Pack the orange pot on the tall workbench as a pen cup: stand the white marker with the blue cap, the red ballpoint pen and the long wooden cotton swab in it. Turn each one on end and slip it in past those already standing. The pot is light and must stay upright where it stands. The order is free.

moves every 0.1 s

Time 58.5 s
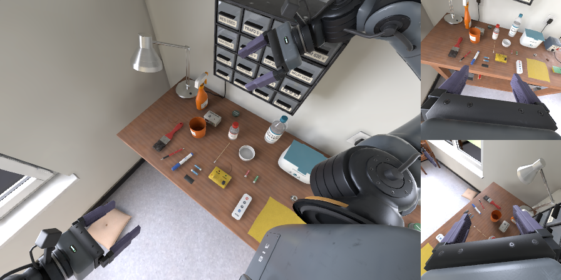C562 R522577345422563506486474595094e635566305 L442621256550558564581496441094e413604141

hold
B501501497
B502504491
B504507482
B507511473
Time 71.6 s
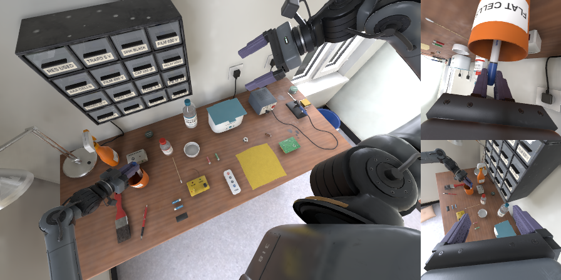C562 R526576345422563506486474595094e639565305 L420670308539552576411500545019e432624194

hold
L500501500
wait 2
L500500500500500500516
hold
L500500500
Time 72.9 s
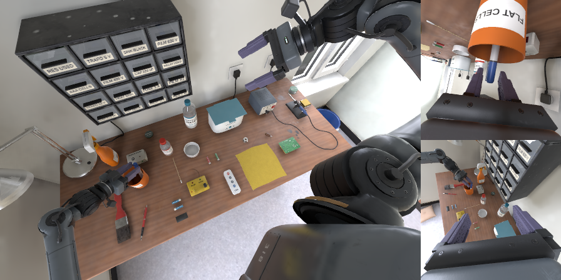C562 R526576345422563506486474595094e639565305 L419670306539552576411500545035e432624192

L491478481
L490474482
L492473485
L495479490
hold
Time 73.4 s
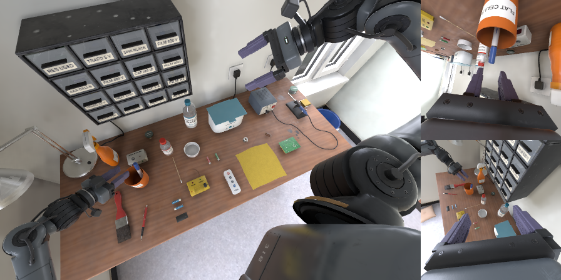C562 R526576345422563506486474595094e639565305 L414657298538552576411500545035e428623184

L500498500
hold
hold
L504506487498500500500e505508490
L509512473496498501500
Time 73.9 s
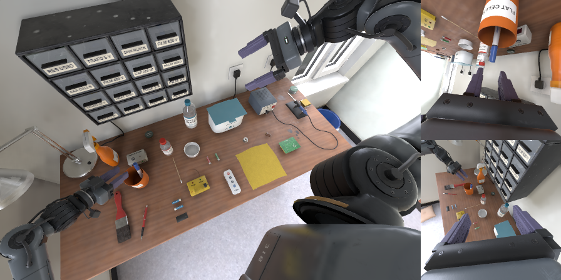C562 R526575345422563506486473595094e639565305 L415657296539553576411501545035e429624182

L512516461492496501500
L513516454488494502500e506509457
L512515452486492502500e501501452
L514515450485492502500e496493451
L514514451485492503500e497492457
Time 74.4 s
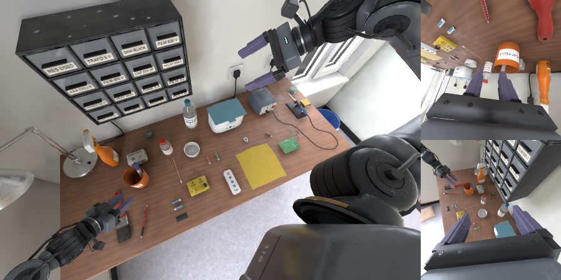C562 R526576345422563506486474595094e639565305 L422666271527570566406506533035e431628158

L512514454485491503500e501493464
L511515458486490503500e498488470
L510517462486490504500e496487477
L507520468486490504500e496491487
L505524475486490504500e494492496
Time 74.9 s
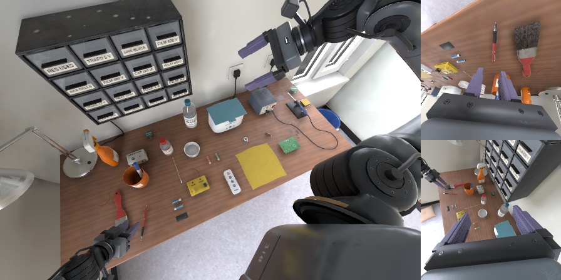C562 R526576345422563506486474595094e639565305 L428675248510587548401505512035e430622143

L503530481487491505500e497498502
L502534487490492504500
L502531494494495502500
L501524498
L500514500
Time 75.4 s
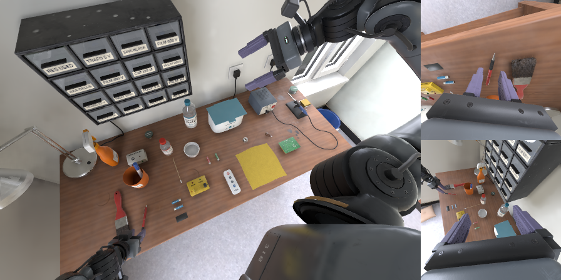C562 R526575345422563506486474595094e639565305 L429691242500594535400500500035e431624144

L500505500
hold
L500500500
hold
hold
L499509500
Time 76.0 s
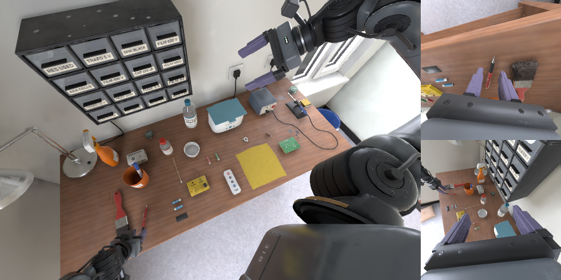C562 R526575345422563506486474595094e639565305 L429693242500594535400500500035e432625144

L499518500
L500516500
L500510501
L500505501
hold
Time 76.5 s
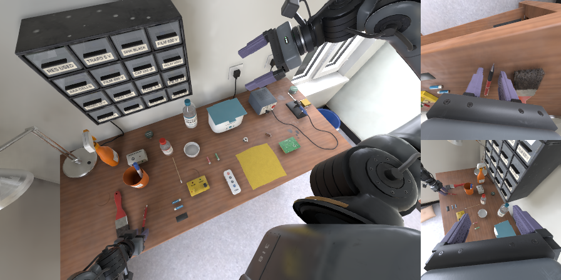C562 R526575345422563506486474595094e639565305 L429700242500594535400500500035e433627144

L500500500
L500500500500500501465
hold
L500500499500500500500
hold
hold
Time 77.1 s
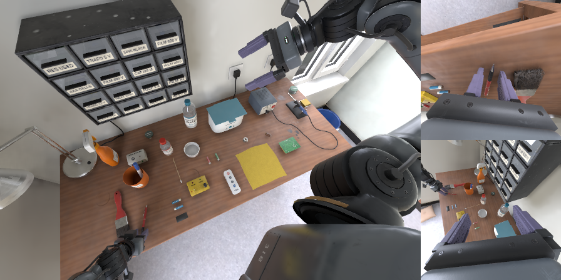C562 R526575345422563506486474595094e639565305 L428699242500594535400500500026e434627144

hold
hold
hold
hold
hold
L500485500
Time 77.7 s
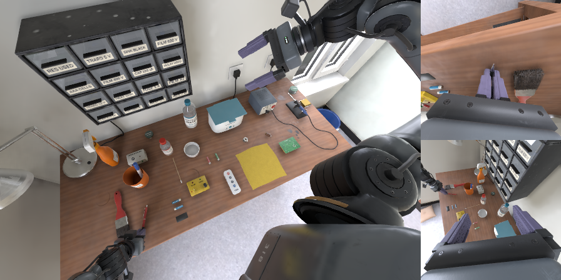C562 R526575345422563506486474595094e639565305 L429699242500594534400500500008e434627144

L500470501
L497465505501505504500
L496468508501509508500
L496476510501512510500
L495483512501513512500
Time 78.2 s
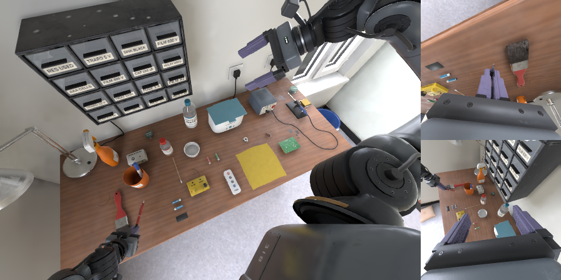C562 R526575345422563506486474595094e639565305 L427683246493593537402487514008e429623146

L494486512501514513500
L494486513501514513500
L494486515501513513500
L493486517500513513500
L493486518499513513500
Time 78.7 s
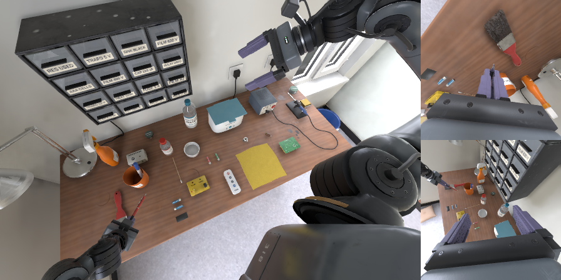C562 R526575345422563506486474595094e639565305 L423675254480589541415463539008e426621151

L492485519499512513500
L491485519499512513500
L492485519498513513500
L492485519498512513500
L492485520498512514500
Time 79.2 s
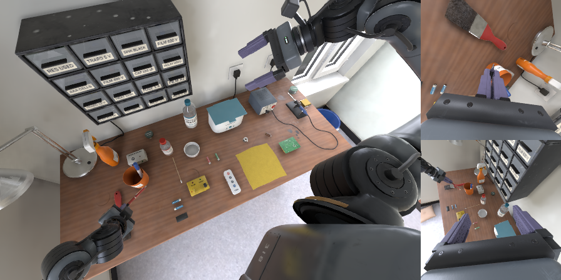C562 R526575345422563506486474595094e639565305 L419666265468584545439446558008e422619160

L492485519497512514500
L492485519496512514500
L492485519496511514500
L492485519496511514500
L493486519496511514500
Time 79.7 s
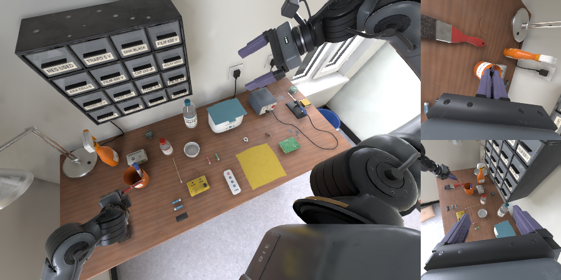C562 R526575345422563506486474595094e639565305 L414658276457577547470439573008e419615170

L492486519495511514500
L492486519495510514500
L492486519495510514500
L493487518494510514500
L493488518493510514500
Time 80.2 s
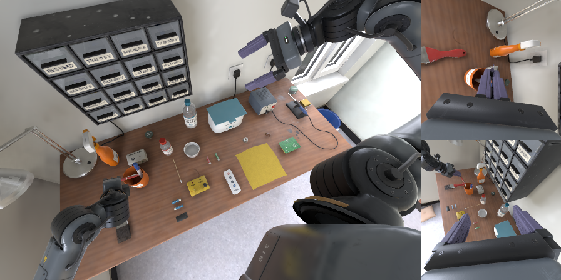C562 R526575345422563506486474595094e639565305 L410651286446569548502443582008e416608180

L493489518493509515500
L493490516493509515500
L494491514493509514500
L494492512493508514500
L495493510492508514500
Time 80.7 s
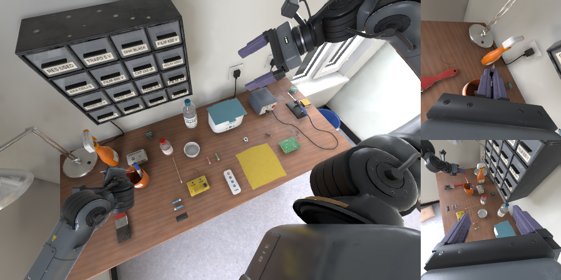C562 R526575345422563506486474595094e639565305 L406646294436559549530460587008e413598189

L496495509491508514500
L496496507491507514500
L498497505492507514500
L498500503493505512500
L498503502494504509500
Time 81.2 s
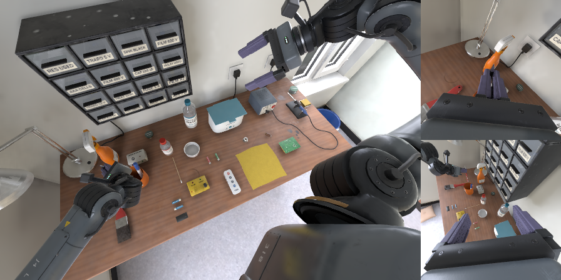C562 R526575345422563506486474595094e639565305 L405645297428550549548484586008e412589196

hold
hold
hold
hold
L501512500
L501523500499500501500
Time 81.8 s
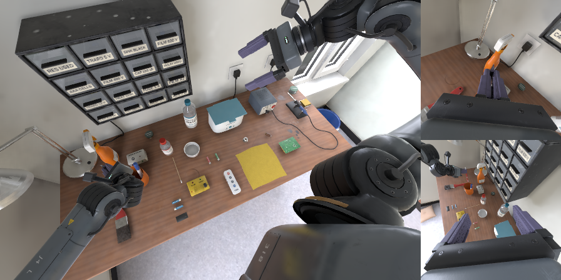C562 R526575345422563506486474595094e639565305 L405647297428549549549486586008e413587198

L501527500
L501527500
L500528500
L501528500
L501526500
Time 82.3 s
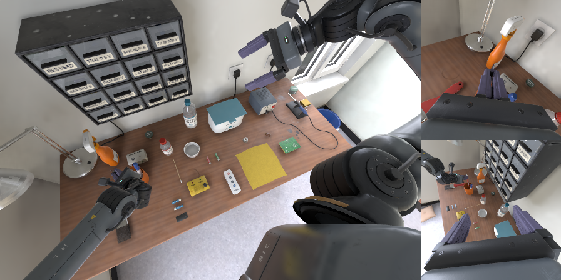C562 R526575345422563506486474595094e639565305 L405663298427549549549487586008e415587203

L501524500
L501518500
L501511500
L500508500
L500507500
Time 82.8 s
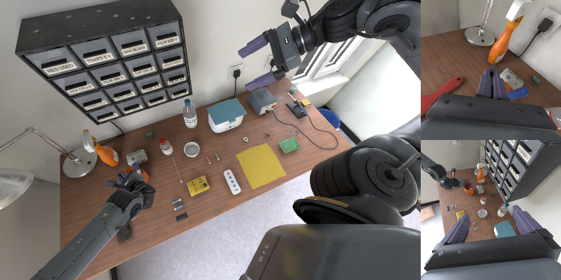C562 R526575345422563506486474595094e639565305 L405672298428549549549487586008e418589207

L500504500
hold
hold
L500500500500500500516
hold
hold
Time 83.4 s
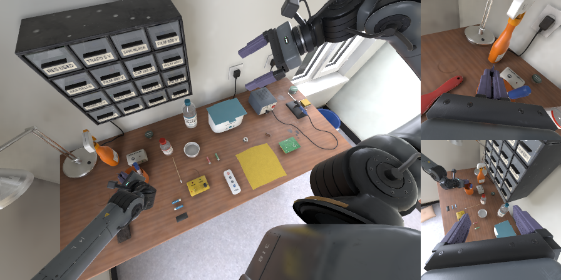C562 R526575345422563506486474595094e639565305 L405673298428549549549487586011e418590207

hold
hold
hold
L501499499
L505495496
L510490492
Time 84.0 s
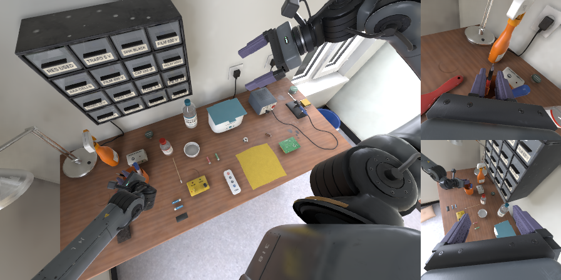C562 R526575345422563506486474595094e639565305 L406672297428549549549487586024e418590206

L516484489
L519477488
L517474490
L512476492
L506485495
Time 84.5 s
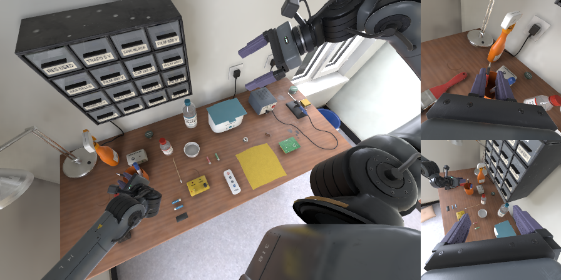C562 R526575345422563506486474595094e639565305 L415660291428549549550487586024e414593198

hold
hold
L500500501
L502501501500500500506
L512506504498501499500
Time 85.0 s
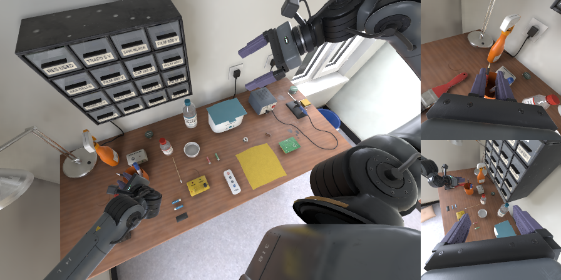C562 R526575345422563506486474595094e639565305 L416659291428549549549487586024e415594197

L524512507496503498500
L532515509493506496500
L537514509489509494500e517526508
L538513509488510493500
L538512510488510494500
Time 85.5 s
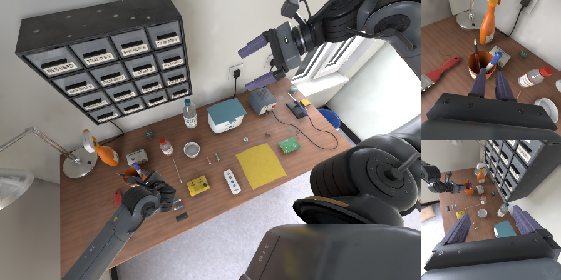C562 R526575345422563506486474595094e639565305 L433666296439562549559496580030e422607201

L537511509488511494500
L535510508489511493500
L532511507489511493500
L530512506490512493500
L527513505490513493500
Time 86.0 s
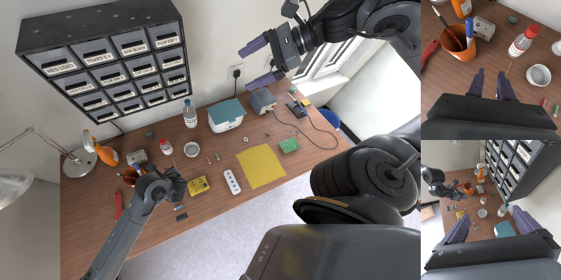C562 R526576345422563506486474595094e639565305 L452672300458579545576503565030e433616208

L523515504491513493500
L520517504491513493500
L516521503492513493500
L513527503493512493500
L510531502494510494500
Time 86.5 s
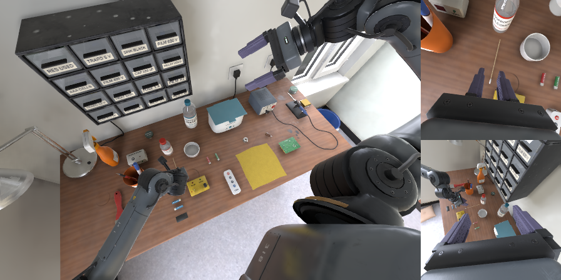C562 R526576345422563506486474595094e639565305 L462684302479590538590502544030e435615212

L506528502
L501522501
L500513500500500499500
L500505500
hold
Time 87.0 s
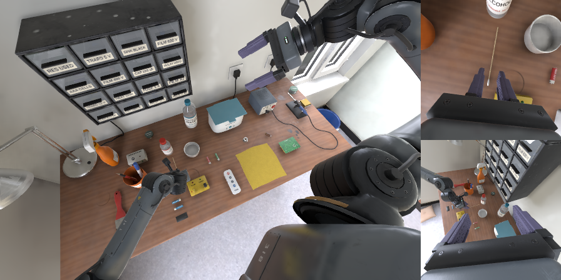C562 R526576345422563506486474595094e639565305 L464694303484592536592500540030e437617212

hold
L499500500
hold
hold
L500500500
L500502500
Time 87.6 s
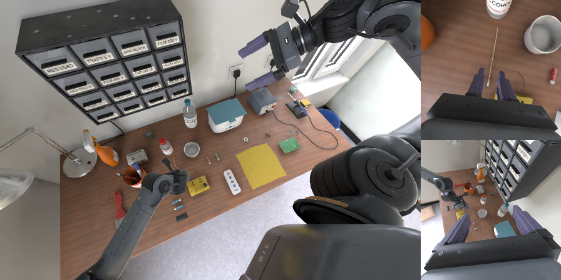C562 R526576345422563506486474595094e639565305 L464694303484592536592500540030e437617212

L499509500
L499516501500501500500
L499515501
L499510501
L500505500
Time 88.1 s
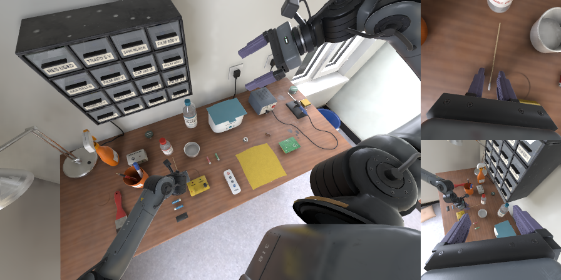C562 R526576345422563506486474595094e639565305 L463699303484592537592500540030e438618212

hold
L500504500500500500470
hold
hold
hold
hold
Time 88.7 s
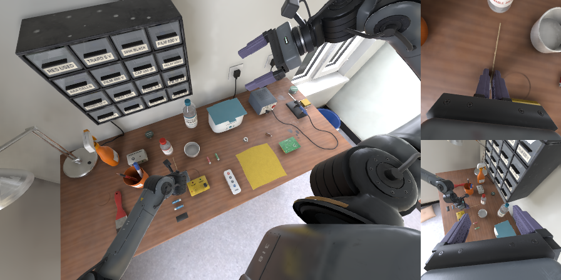C562 R526576345422563506486474595094e639565305 L463699303484592536592500540004e438618212

L501504500
hold
hold
L501487500
L501470500
L499455501501499499500
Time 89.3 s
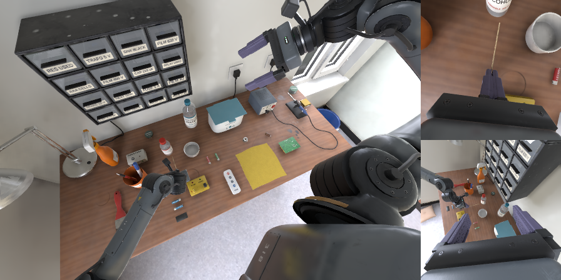C562 R526575345422563506486474595094e639565305 L464693303484592537592500540001e437616212

L499451501502497498500
L499458501504492494500
L498468501505489490500
L497475500506487489500e495506487
L495479500506487489500
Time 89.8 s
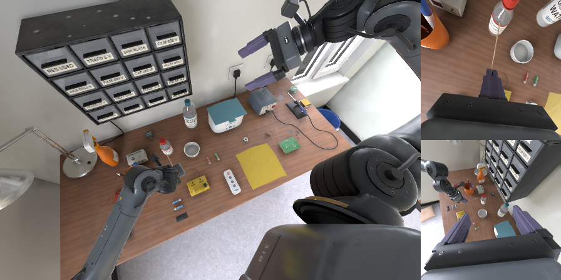C562 R526575345422563506486474595094e639565305 L463672303490590542583484553001e433615209

L494483499506488488500
L491483499506488488500
L490483498505487487500
L489483498505488487500
L487484497505488487500
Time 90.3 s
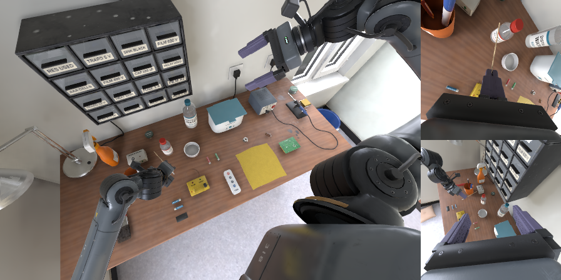C562 R526575345422563506486474595094e639565305 L458663302501586550562460567001e430618200

L486484496505488486500
L485484497504489486500
L484485497503489486500
L485485497503489486500
L485486496503489486500
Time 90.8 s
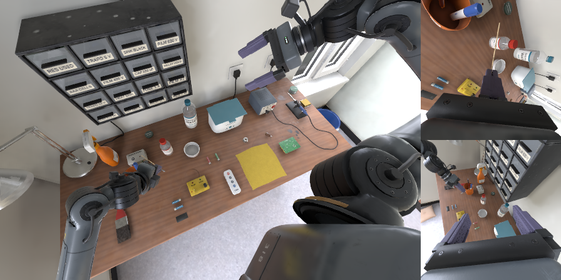C562 R526575345422563506486474595094e639565305 L449654300511581558533442575001e427619191

L484486496503489486500
L484487496502490485500
L484488497502490485500
L484488497502490485500
L485489496502490484500e494496488
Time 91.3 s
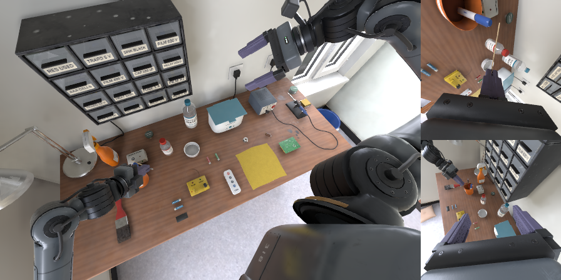C562 R526576345422563506486474595094e639565305 L441647298521573565499434575001e426620185

L485490496501491484500e492493488
L484490496500491484500
L484491497500491484500
L485493496500492484500
L486494496500492484500
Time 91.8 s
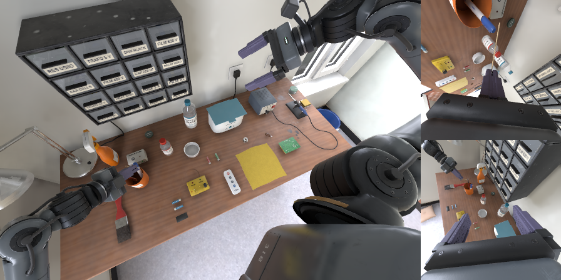C562 R526576345422563506486474595094e639565305 L432642296531565570466439572001e423619180

L488494497500492484500
L489495498499492483500
L490497498498493483500
L492499498499493483500
L495500498499493483500
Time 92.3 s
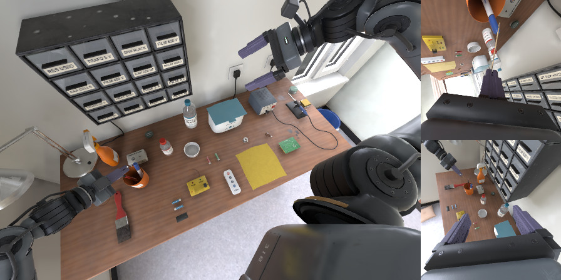C562 R526576345422563506486474595094e639565305 L426639295540555574438456566001e424621178

L497502499498494483500e498499496
L498503500497495483500
L498505500497495484500
L500509500498496487500
L501511500499497490500
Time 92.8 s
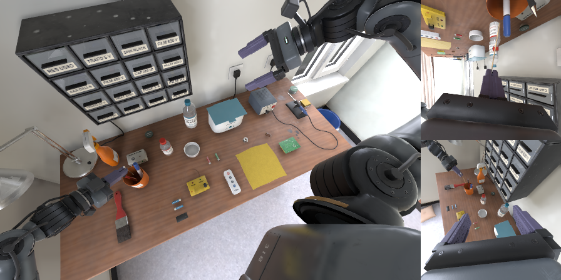C562 R526576345422563506486474595094e639565305 L425642294548545576422481560001e425622178

L500508500499498495500
hold
L500500500500500500500
hold
L500502500
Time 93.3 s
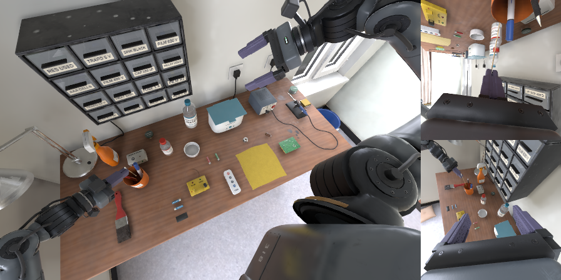C562 R526576345422563506486474595094e639565305 L425644294548543576421485559001e426623178

L500511500
L500521500
L500527500
L500528500
L499528500
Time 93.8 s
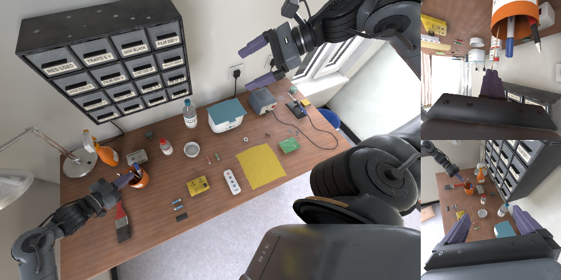C562 R526576345422563506486474595094e639565305 L425657294549543576421485559001e428625178

L499527501500500500500
L499526500
L500524500
L500517500
L500511500
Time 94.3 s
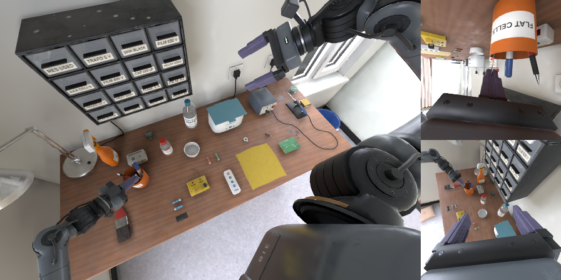C562 R526576345422563506486474595094e639565305 L425669295549543576421485559001e430626180

L499508500
L499507500
L500504500
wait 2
L500500500500500500516
hold
